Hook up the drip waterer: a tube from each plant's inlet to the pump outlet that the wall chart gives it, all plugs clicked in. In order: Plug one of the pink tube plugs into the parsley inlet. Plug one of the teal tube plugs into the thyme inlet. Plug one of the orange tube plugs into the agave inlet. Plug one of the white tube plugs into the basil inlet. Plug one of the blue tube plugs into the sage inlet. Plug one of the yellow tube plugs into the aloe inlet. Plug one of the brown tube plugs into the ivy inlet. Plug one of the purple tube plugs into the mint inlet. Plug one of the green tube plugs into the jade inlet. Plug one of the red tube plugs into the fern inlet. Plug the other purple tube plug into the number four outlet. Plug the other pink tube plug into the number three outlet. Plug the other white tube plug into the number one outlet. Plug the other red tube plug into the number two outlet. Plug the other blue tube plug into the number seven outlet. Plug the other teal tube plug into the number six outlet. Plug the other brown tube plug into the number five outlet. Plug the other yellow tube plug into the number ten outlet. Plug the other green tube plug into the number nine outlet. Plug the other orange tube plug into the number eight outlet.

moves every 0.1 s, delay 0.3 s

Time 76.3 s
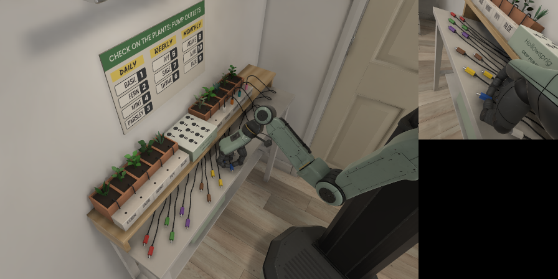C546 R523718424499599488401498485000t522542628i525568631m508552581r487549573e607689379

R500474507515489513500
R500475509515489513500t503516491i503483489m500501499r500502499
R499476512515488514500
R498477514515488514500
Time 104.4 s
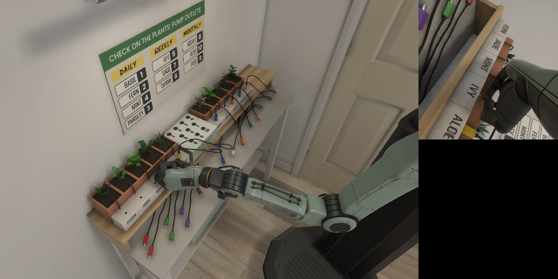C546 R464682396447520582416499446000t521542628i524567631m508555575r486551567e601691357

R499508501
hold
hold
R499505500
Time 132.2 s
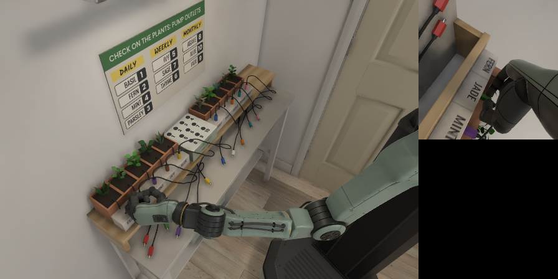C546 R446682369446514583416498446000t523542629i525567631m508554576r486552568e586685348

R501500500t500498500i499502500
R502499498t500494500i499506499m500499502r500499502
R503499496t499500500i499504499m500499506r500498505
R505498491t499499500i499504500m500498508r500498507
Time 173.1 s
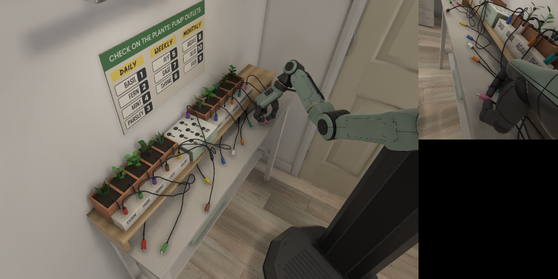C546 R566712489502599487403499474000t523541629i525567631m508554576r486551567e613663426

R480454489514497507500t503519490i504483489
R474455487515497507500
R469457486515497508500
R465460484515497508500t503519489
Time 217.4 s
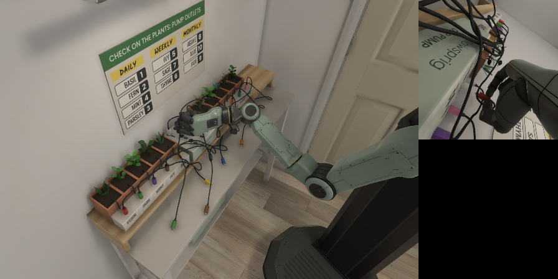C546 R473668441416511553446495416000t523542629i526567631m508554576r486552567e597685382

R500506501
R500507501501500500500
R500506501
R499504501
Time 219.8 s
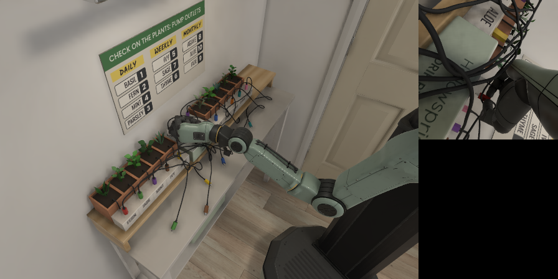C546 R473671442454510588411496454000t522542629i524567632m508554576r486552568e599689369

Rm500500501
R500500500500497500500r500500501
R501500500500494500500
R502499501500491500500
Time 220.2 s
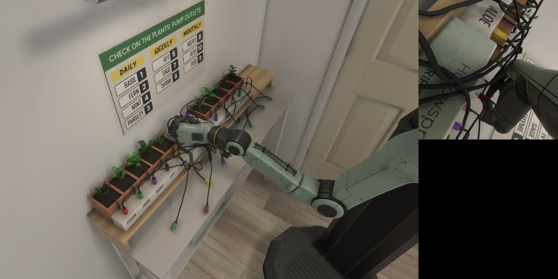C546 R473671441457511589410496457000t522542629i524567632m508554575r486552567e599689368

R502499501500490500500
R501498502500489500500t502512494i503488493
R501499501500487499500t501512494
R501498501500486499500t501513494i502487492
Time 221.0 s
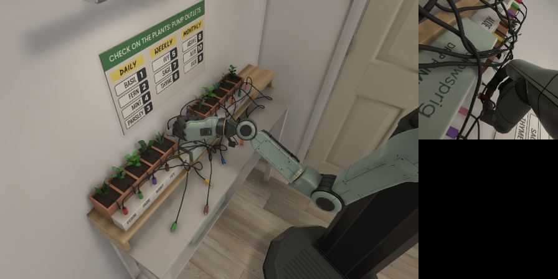C546 R473671441432511573427496432000t522542629i525567632m508554576r486552568e600689373

R501498501500489499500
R501498501500493499500
Rt503518491i504482489m500500499r500500499
Rt502513493i503486491
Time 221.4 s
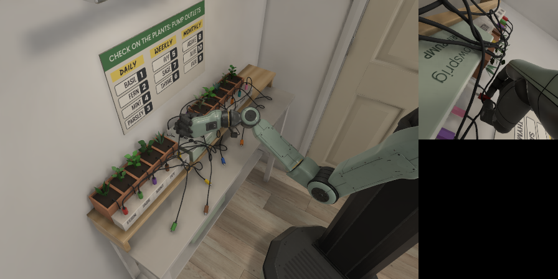C546 R473669440418511557443496418000t522542629i524567632m508554576r486552568e599687380

R500500500500500500500t501510495i502489493
hold
hold
R499503501
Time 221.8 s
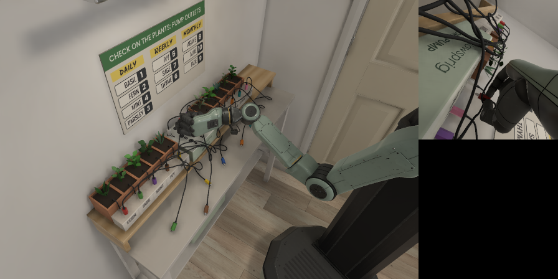C546 R473669440416512553446496416000t522542629i525567632m508554575r486552567e598686382

R498507501
R497510502500500499500
R496512502501500498500
R494509503
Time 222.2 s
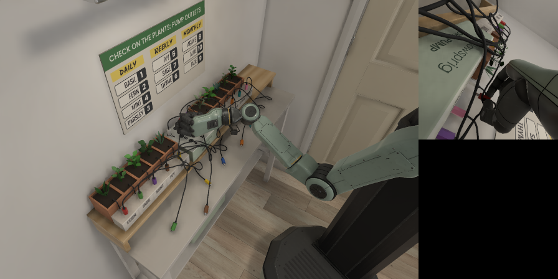C546 R473670441416512553446496416000t522542629i524567632m508554575r486552567e598685382

R493506505
R492502506
R491501506
R494503504
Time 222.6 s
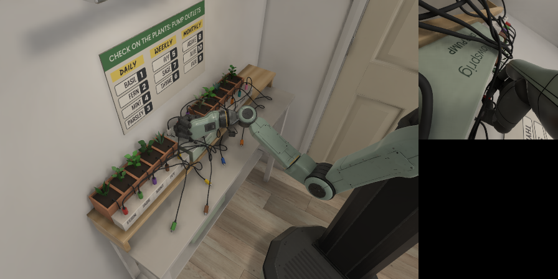C546 R471674442416513553446498416000t522542629i524567632m508554575r486552567e597685383

R497505502
R499506501
R499508501
R499509501t502512494i503487492m500500501r500500501
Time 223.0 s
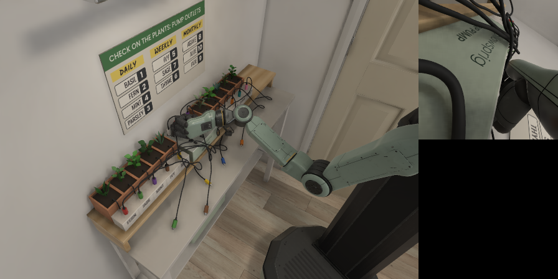C546 R468675444416513553446498416000t522542629i524567632m508554575r486552567e594683385

R498509502t503514493i503485491
R498508502t503516492i503483490
Rt504518491i502481488
Rt504519490i502480487
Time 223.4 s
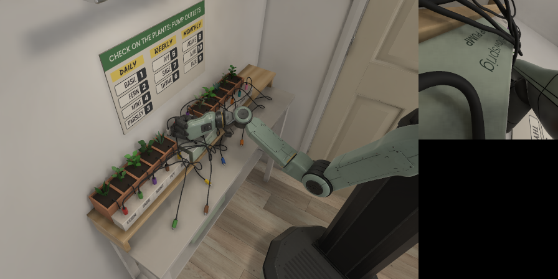C546 R468677444416512553446498416000t521542629i525567632m508554575r486552567e594683384

Rt505520489i503479486
hold
R500503502t505515492i503485489m500499503r500498502
R500501501t504505497i501496495m500498509r500497508
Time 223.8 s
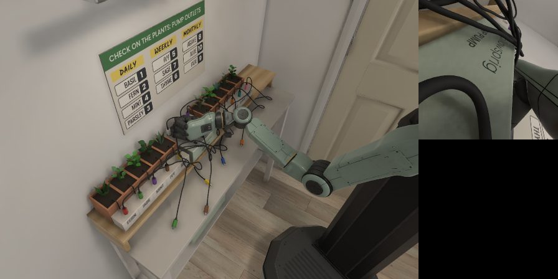C546 R468677444416512553446498416000t519543629i525567633m508554576r486552568e594683384

Rt503498500i499504498m500500509r500499508
R500501500t503497500i499505498m500499509r500498508
R500500500499500499500m500500506r500499506
R499499500497501497500t503497501i500503500
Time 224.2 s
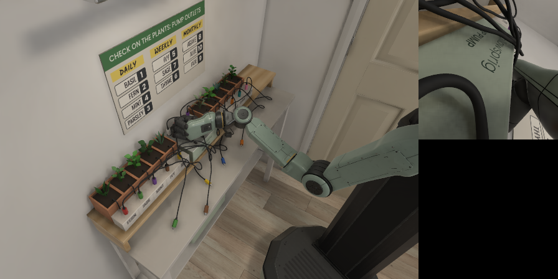C546 R468677444416513553446498416000t520543628i525568632m508553582r486549573e594684384

R499496500495501495500
R499493500494502493500t502497501
R499491500494503492500i500499500
R500491500495503493500
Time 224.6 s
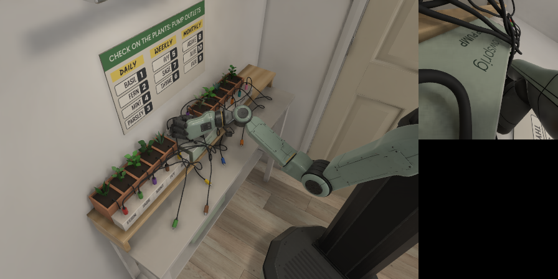C546 R468677444417517554445497416003t522541628i524573630m508553589r486548580e594683385

R501494501497501496500t500499501
Rt499501500
hold
Rt499502499i500499500
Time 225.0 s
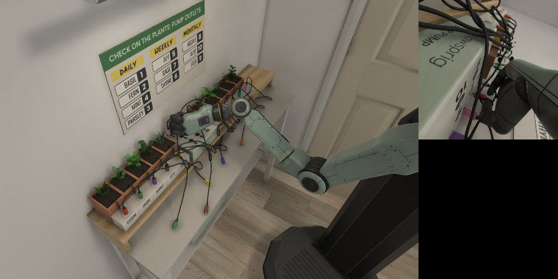C546 R468674444422530555442497419005t523539629i524573630m508553589r486549580e591682386

R500500499t499505500i500495501
Ri500495500
Rt500504500i501495500
Rt500503500i501494500
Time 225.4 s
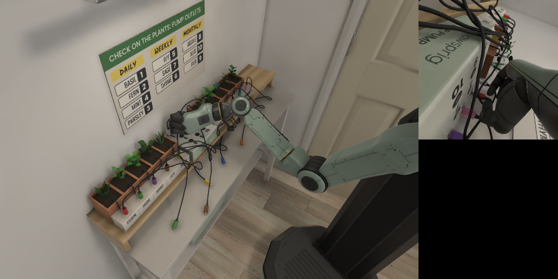C546 R468674444422530554442497419003t522540629i524572630m508553589r486549580e591681387

Rt500503500
Rt500504500i500495499
Rt501502498r500500499
R500501500t502510494i502489493m500500497r500500497
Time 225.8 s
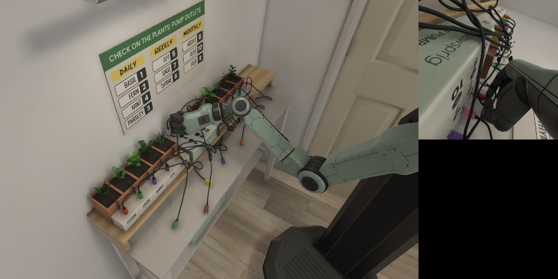C546 R468674444422530554442497419000t522545629i525565631m508553589r486549580e591681386

R498503501t503517490i504483489m500500496r500500496
R497504501t503520488i504481487r500500496
R498507501m500500496r500500497
R498510501m500500496r500500497
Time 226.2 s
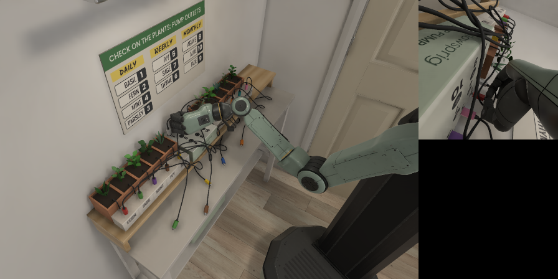C546 R468674444422530554442497419000t522546629i525564631m508553588r486549578e591681386

R499512501m500500496r500500497
R500513500m500500496r500501497
Rm500500496r500501497
R499509500499500499500
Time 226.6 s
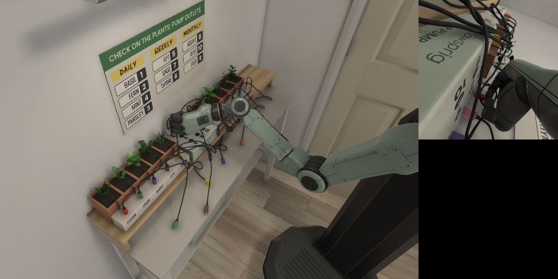C546 R467674444422529555442497419000t521546629i525564632m508553583r486549574e590681387

Rm500500497r500501497
hold
R499508500t504519489m500501498
R499505500t503513492i503487490m500500502r500499502
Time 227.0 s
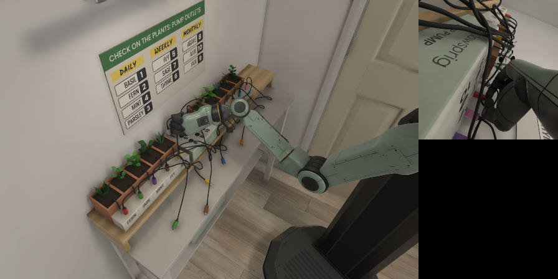C546 R467675444422530555442496419000t521547629i525565632m508553578r486550570e590681387

R499501500t502501498i500499496m500500507r500499506
R499500500t501493499i499508498m500499507r500497508
Rt502491501i499510499m500500510r500498508
Rt501491501i499509501r500500506
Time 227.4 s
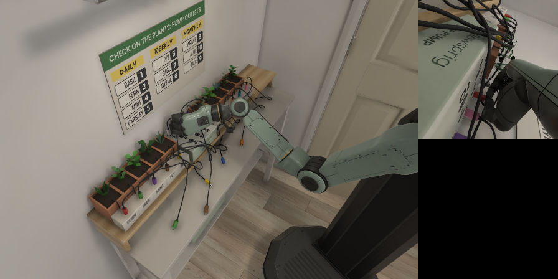C546 R467675444422530554442496419000t521546629i525565632m508553578r486550570e590681387

R501499500t501493501i499505501m500499504r500501503
R503499499i500503501m500500502
R506498496t500495501i499503500
R511494493500501500500t500493501i499504500
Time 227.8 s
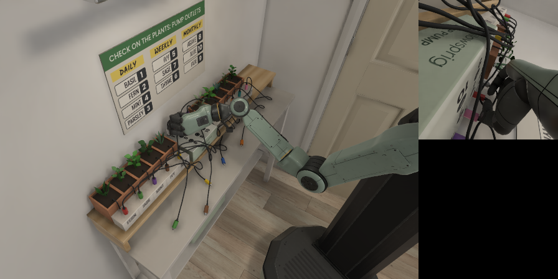C546 R467675444422531554442496419006t522539628i524574630m508553589r487548579e590681387

R516489490499502499500t500496500i500502500
R520481486496505497500t500500499i500501500
R525474483494509496500t500503500
R532474481492513494500
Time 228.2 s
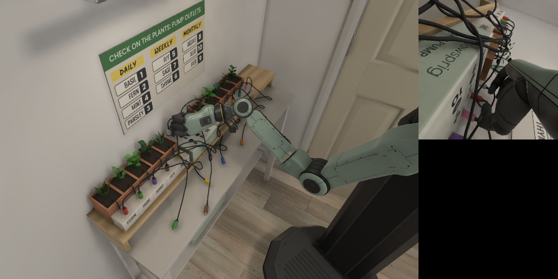C546 R471673442423531555441496419015t522532629i523578631m508553590r487548580e592682385

R539478479491515493500
R544488479491515493500
R546500479491515493500
R545513482490515493500
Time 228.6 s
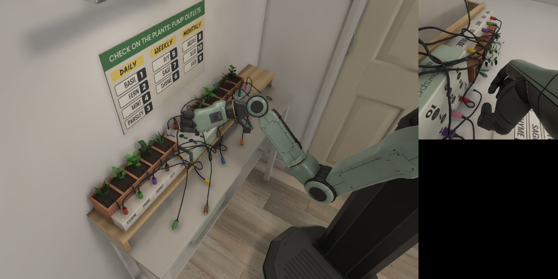C546 R484664435434542562429494430013t522534629i523579631m508553590r487548580e596686380

R543524486490514493500
R537535490491514493500
R530543495492513493500
R522548500493512494500
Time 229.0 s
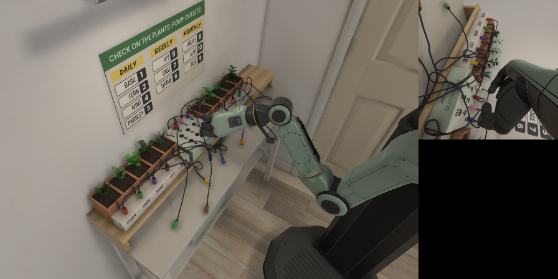C546 R505666427454557568415493448012t522534629i523579631m508553590r487548580e605690371

R515550504493511495500
R508551507494510495500
R503551510495509496500
R498549511496507497500
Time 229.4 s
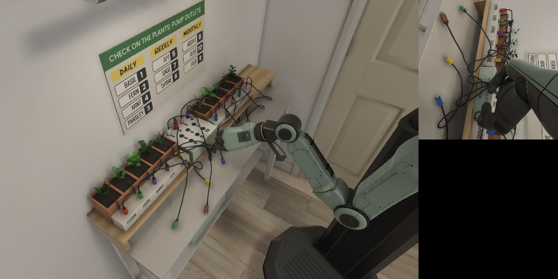C546 R518686426472569567406496466012t522534629i523579631m508553590r487548580e617694362

R495545512497505497500
R495533510498503498500
R496520506499502499500
R498509502
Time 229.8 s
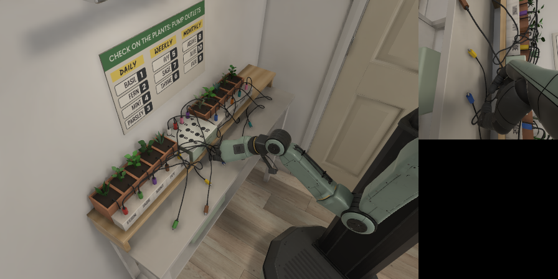C546 R519708430485575564402499478012t522534629i523579631m508553590r487548580e622695358

R500503500
hold
hold
R498501501500498500500
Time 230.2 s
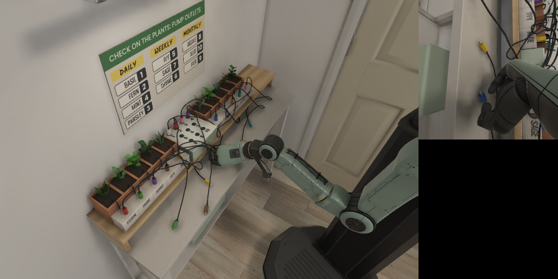C546 R518716432488576563402501481012t522534629i523579631m508553590r487548580e621695359

R497504502500497500500
R496507503500495500500
R495509503500494500500i500498500
R496508502500496500500t500504500i501495500
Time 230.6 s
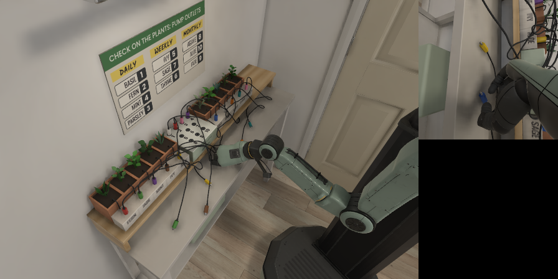C546 R517717433487576563402501479012t522534629i523579631m508553590r487548580e621695359

R498506501500498500500
R499503500t500504500i501495500
Ri500495500
Ri500495500
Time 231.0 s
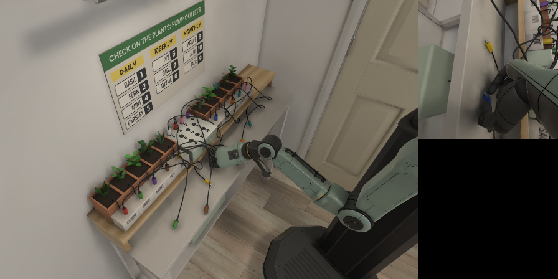C546 R516721434483576562404501473009t522536629i524575631m508553590r487548580e620694360

Rt499502499i500495500
Rt500503499i501495500
R501502500t500499500i500499500
Rt501507497i501493497m500500498r500500498
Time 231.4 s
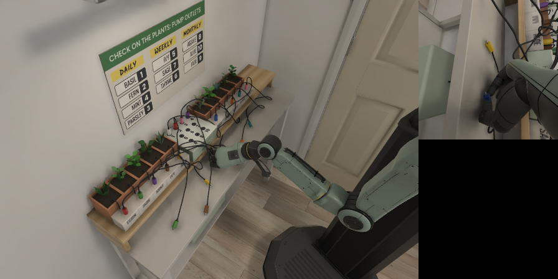C546 R515721434482576562404500472003t523539629i524570631m508553590r487548580e620694360

Rt502514493i503487492m500499496r500500496
R502501498t503520490i504482490
R503501495m500500496r500500496
R504501490i503482489m500500496r500500497
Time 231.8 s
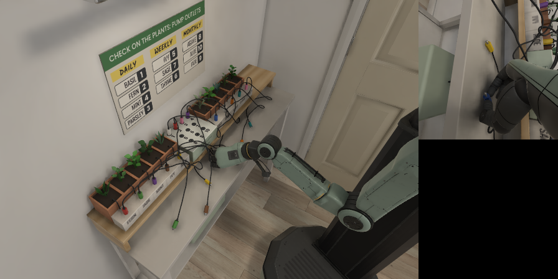C546 R515721434482576562404500472002t522540629i524568630m508553589r487548579e620694360

R506500485t503521489i504482489m500500496r500500497
R508500481m500500496r500501497
R509499478t503519490i504483490m500500496r500501497
R509500479t503518490i504484490m500500496r500501497
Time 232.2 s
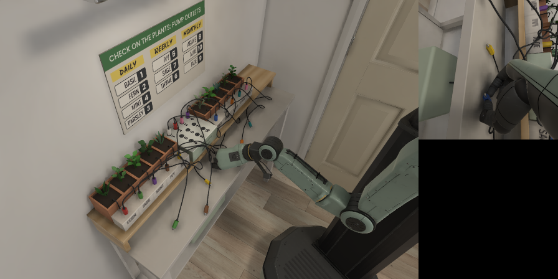C546 R517720431482576562404501472001t522540629i524568631m508552583r487548574e622695359

R508501482t502512494i502489494m500500498
R505503488499500500500t501504498i500497498m500500501r500500501
R502503494t501499500i500501500m500500503
R501503497i500502500m500500502
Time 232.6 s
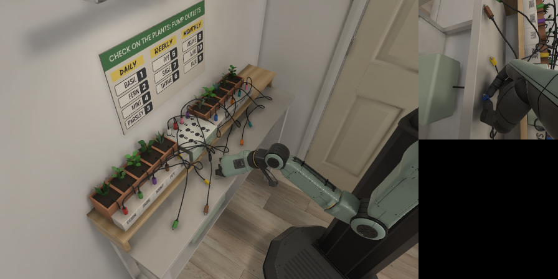C546 R520720422482576563404500472000t521541629i524567631m508552578r487550570e628695354

R500502499499500499500t501498500
R500498500496500499500t501498500i500502500
R500494501491500498500t500496500i499504500
R499492503485500496500t501494500i499508500m500500503r500499503
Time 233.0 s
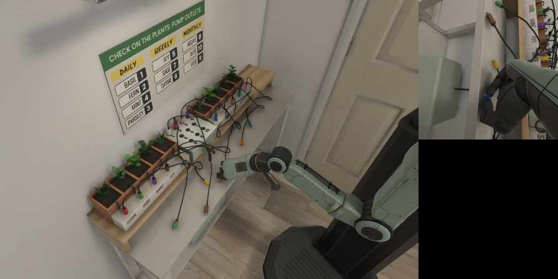C546 R521720419482577562404500472002t521539629i524568631m508552580r487550571e631695353

R499492504480500494500t500494500i499508500m500500506r500499505
R500495504477500493500t500498500m500500507r500499506
R499497505476500492500r500500505
R499498505475500492500m499501503
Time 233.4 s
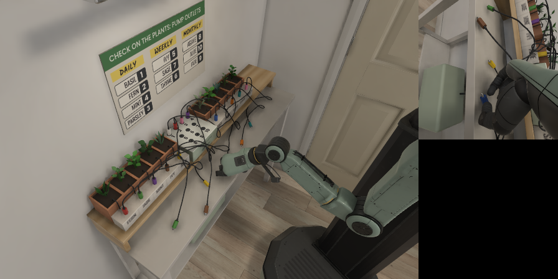C546 R521719419486587548404500472010t522534629i524575631m508552582r487549573e625695356

R500499505475500493500
R500500505476500493500r500500501
R500499505477500493500m500500501
R500499504482500495500
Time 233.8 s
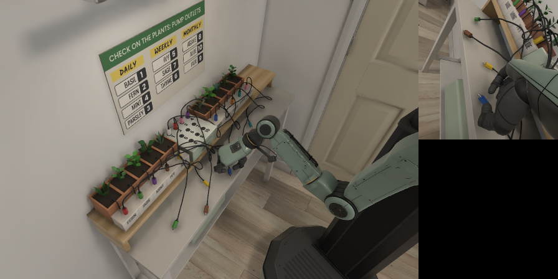C546 R522718419496599514404500472013t522533629i523578631m508552589r487549579e612692369

R500500503488500496500
hold
R500499500499501500500
R500500500
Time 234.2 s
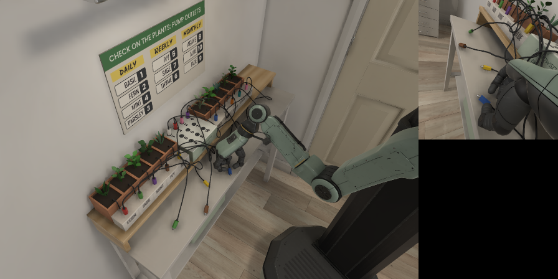C546 R522718420505598483404500472013t522533629i523579631m508552589r487548580e603687382

R500500500500500500500
hold
R501500501500503500500
R501500501500507500500
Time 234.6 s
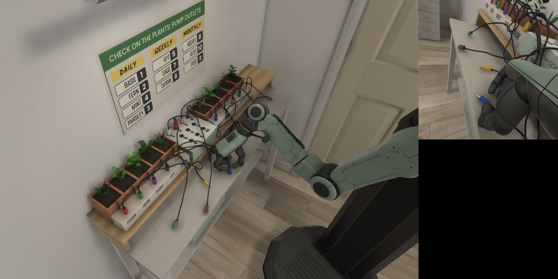C546 R522718420506598480404500472013t522533629i523579631m508552589r487548580e602686383

R502500500500511500500
R503500500500513500500
R503500501500512500500
R502500501500508500500
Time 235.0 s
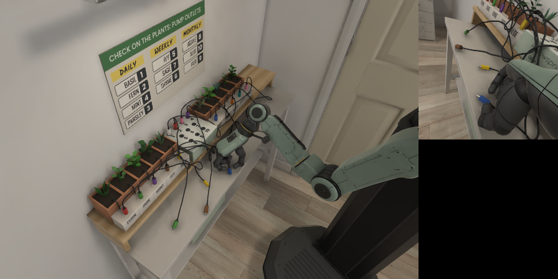C546 R522718420505598480402501479013t522533629i523579631m508552589r487548580e603687383

R501500500500504500500
hold
hold
hold
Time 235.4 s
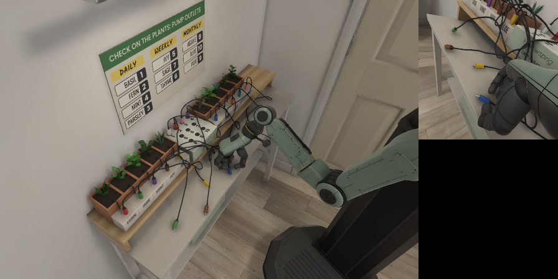C546 R523718420502598479400500494013t522533629i523579631m508552589r487548580e607689379

R499501501501499500500
R498503501500498500500
R497506500500497500500
R497508500t500502500i500498500
R498508500500498500500t501505500i501495500
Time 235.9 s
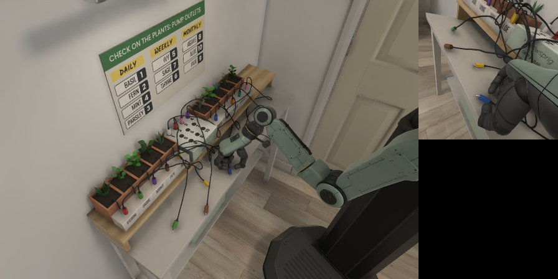C546 R523718421502598480400501494013t522533629i523579631m508552589r487548580e607689378

R500507500i501495500
R500504500i500495500
R500502500i500495500
Rt500501500i501495500
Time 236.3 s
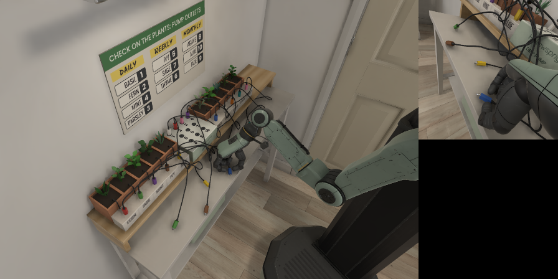C546 R522722421503598479400501490008t522537629i524575631m508552590r487548580e606689379

Rt500502500i501495500
Rt499503500i500497500
Rt500502499i500497498m500500499
Rt500504497i501495496m500500497r500500497
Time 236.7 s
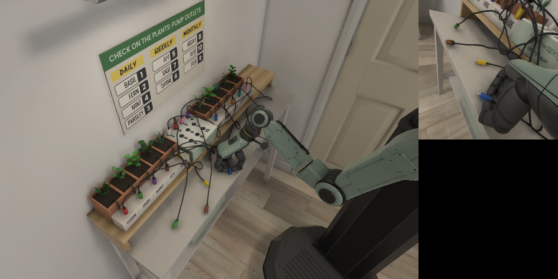C546 R522722421503598479400501490003t523539629i525570631m508552590r487548580e606689379

Rt500502498i500497497
R500499500t500504499i500496499m500500497r500500497
R500497500
R500495500
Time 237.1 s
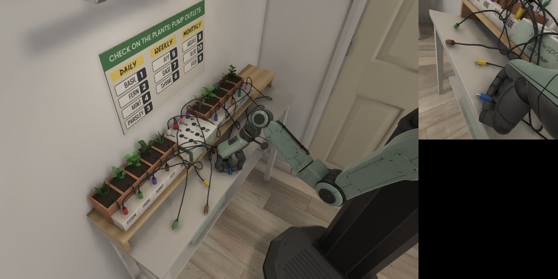C546 R522722421503598479400501490002t522539628i525568630m508553588r487549578e606689379

R500493500
R500493500
R500494500
hold
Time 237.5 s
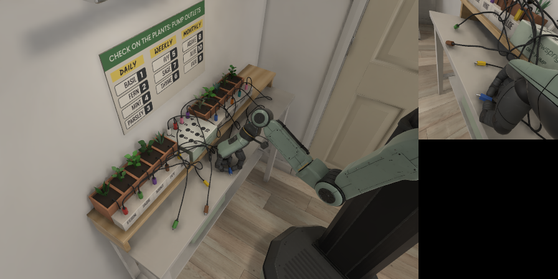C546 R522721421503598479400501490002t522540629i524568631m508553585r487548576e606689379

hold
hold
R500492500502500501500
R500482500505499502500
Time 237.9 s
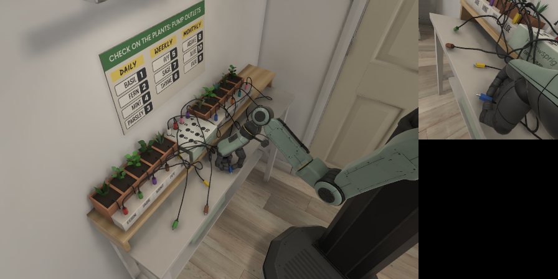C546 R522719421503598479400501490002t522540629i524568631m508553585r487548576e606689380

R499468499510498504500
R498456499514497505500
R496449500517496506500
R493447501519495507500
